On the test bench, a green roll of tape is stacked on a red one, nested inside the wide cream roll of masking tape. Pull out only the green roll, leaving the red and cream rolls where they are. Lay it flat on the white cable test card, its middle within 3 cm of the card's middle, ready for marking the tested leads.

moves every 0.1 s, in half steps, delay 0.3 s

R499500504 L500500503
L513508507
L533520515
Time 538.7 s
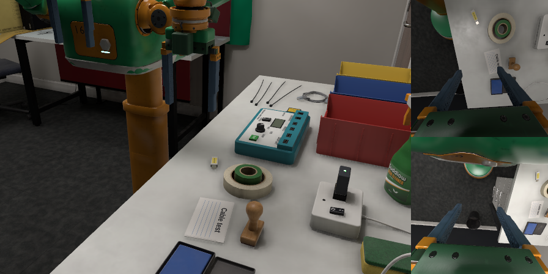C527 R426546458500600500591500459080e379504472 L494565413500600500592500460080e520508456

R500500503 L551534522
L563544527e523516542
L568552530
R497500503 L571558530
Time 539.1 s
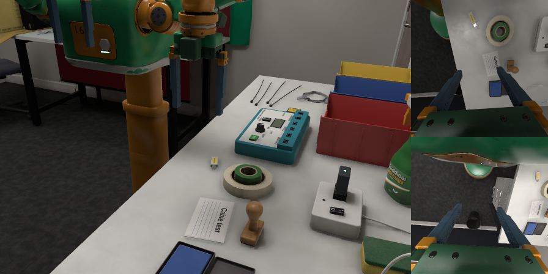C527 R426546458500600500591500459080e379504472 L501570415499600500592501460080e525513460

L568562527
L563562525
L553562523
L543558519499500496500
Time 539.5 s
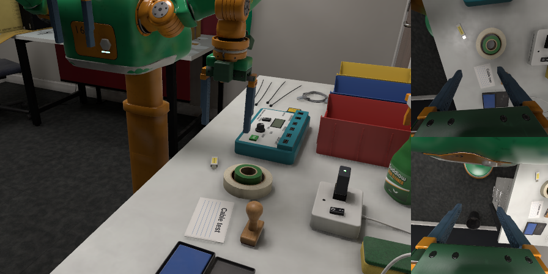C527 R426546458500600500591500459080e379504472 L515583420498600500592502460080e527513469

L533552515
L521544512
L511528508
L504510504
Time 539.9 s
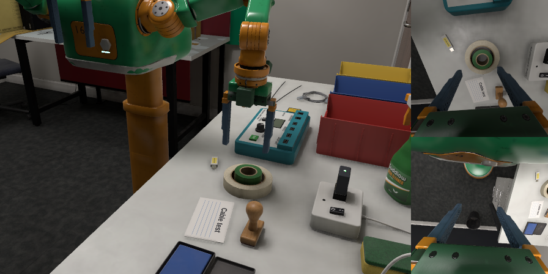C527 R426546458500600500591500459080e379504472 L525596424499600500592501460080e528515471

hold
hold
hold
hold
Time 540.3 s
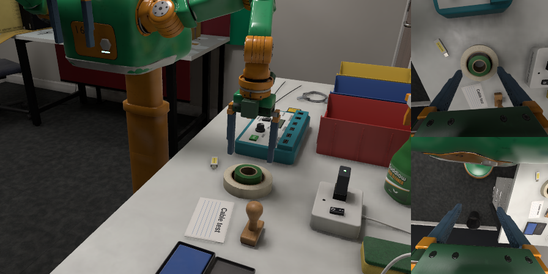C527 R426546458500600500591500459080e379504472 L526600425500600500592500460080e528516470

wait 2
L496518501
L496536501
L499540501
L499536501
L499528501
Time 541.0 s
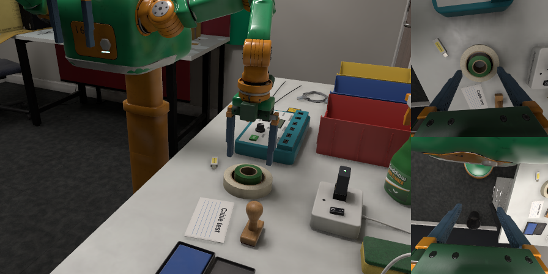C527 R426546458500600500591500459080e379504472 L526604424500600500592500460080e528518468

L499518504
L499510504
hold
hold
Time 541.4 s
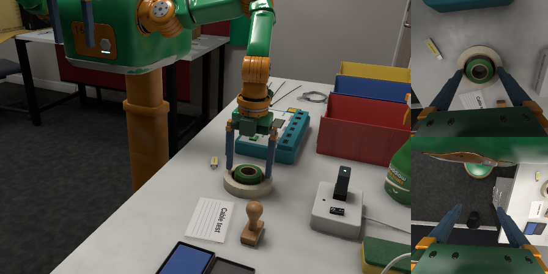C527 R426546458500600500591500459080e379504472 L526611424500600500592500460080e529520466

hold
L499498501500500500460
L499498501500500500460
L499500501500500500460
L499500504500500500490
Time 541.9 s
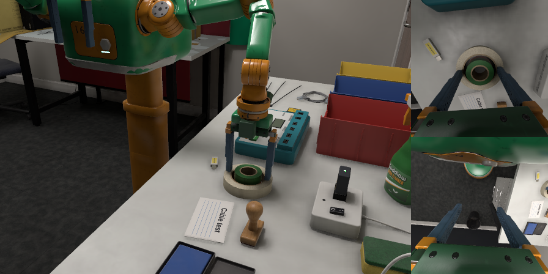C527 R426546458500600500591500459080e379504472 L526611424500600500592500460079e529521466

L499488504500500500490
L499466501500500500490
L499448501
L499442501
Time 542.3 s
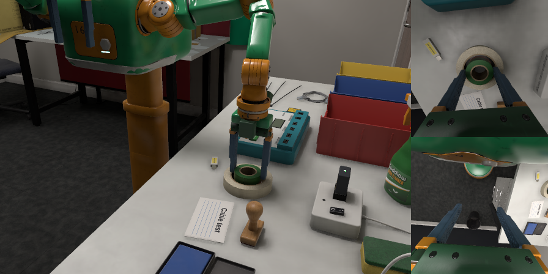C527 R426546458500600500591500459080e379504472 L526611424500600500592500460061e529520466

L499454501
L497480503
L499496501
hold
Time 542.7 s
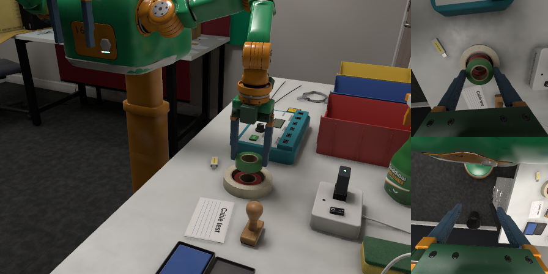C527 R426546458500600500591500459080e379504472 L526600424500600500592500460061e528516470

hold
L481498479
L463496455
L449502434
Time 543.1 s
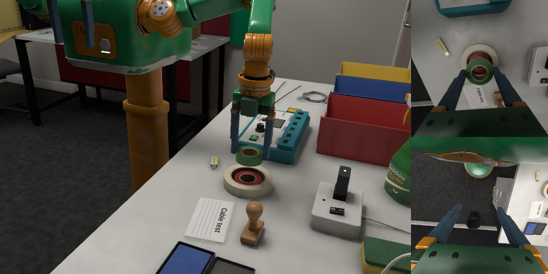C527 R426546458500600500591500459080e379504472 L526599424500600500592500460061e528516470

L442508422
L441516417
L444526420
L451538433
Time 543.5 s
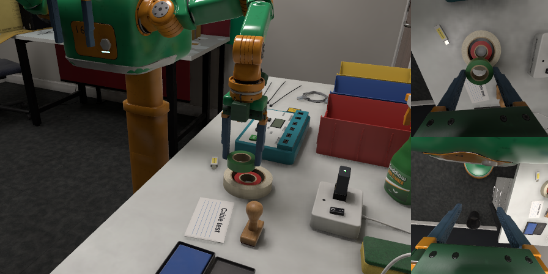C527 R426546458500600500591500459080e379504472 L518599413500600501592500460061e527526458

L461546448
L476546471
L490544487
L497536497
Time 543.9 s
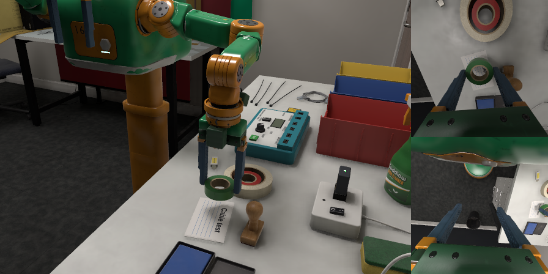C527 R426546458500600500591500459080e379504472 L508604398499600502592501460061e521541447

L499522501
L500510503
hold
hold
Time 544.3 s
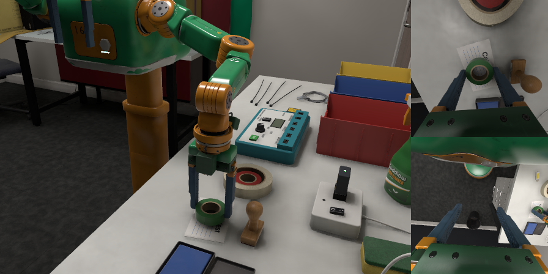C527 R426546458500600500591500459080e379504472 L504615394500600501592501460061e516548443

hold
L499504501499500499519
hold
hold
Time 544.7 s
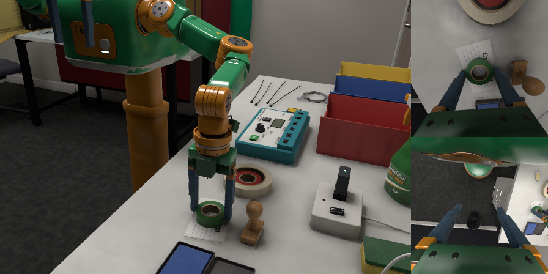C527 R426546458500600500591500459080e380504472 L504615394500600500592500460061e516548443

L500498503
L499480504
L499452504
L499428501
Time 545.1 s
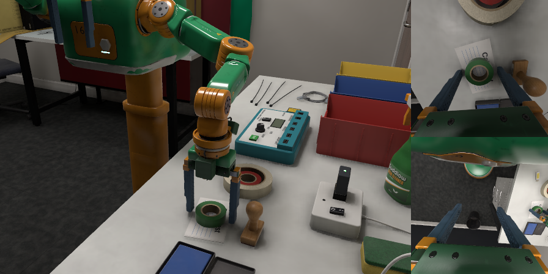C527 R426546458500600500591500459080e379504472 L504616393500600500592500460080e516548443

L499418501
L499418501501500501500
L499426501
L500448503
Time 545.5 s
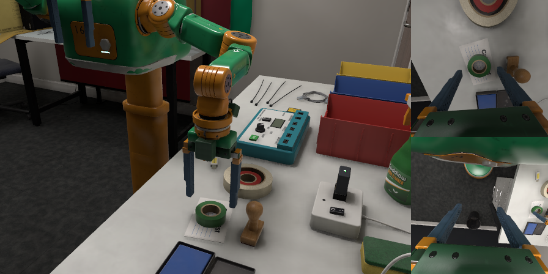C527 R426546458500600500591500459080e379504472 L504602394501600499592499460080e518544443

L499478504
hold
hold
hold
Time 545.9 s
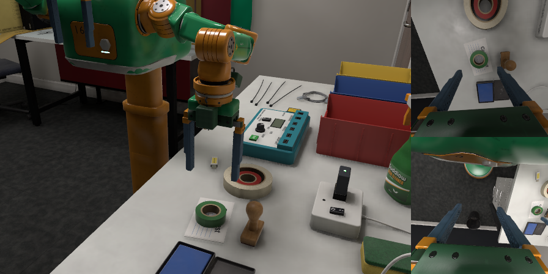C527 R426546458500600500591500459080e379504472 L504591393500600500592500460080e518541442

hold
hold
hold
hold
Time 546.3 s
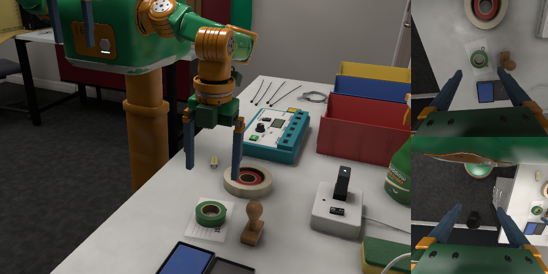C527 R426546458500600500591500459080e379504472 L504591394500600500592500460080e517541442

hold
hold
hold
hold
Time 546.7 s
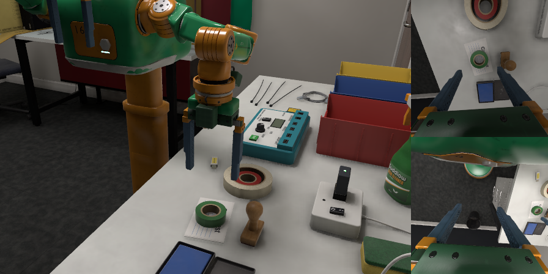C527 R426546458500600500591500459080e379504472 L504591394500600500592500460080e517541442

done
